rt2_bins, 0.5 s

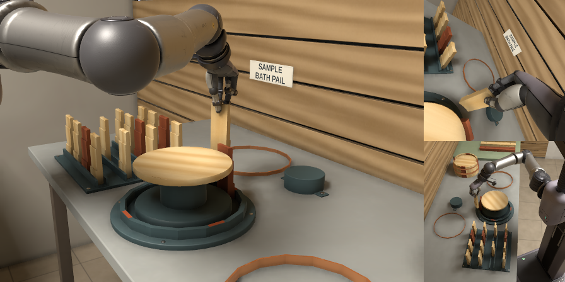R 399 -360 183, 7 0 -100, 100 6 7, 4, tips 12 30 104, 20 46 106, 5 46 105, -8 36 47. Base. Camera -395 -772 380, 84 46 -29, 48 -88 0

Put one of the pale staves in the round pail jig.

0 121 127 98 129 128 107 254 128 128 128 128 128 128 128 128 128 128 128 128 128 128 128
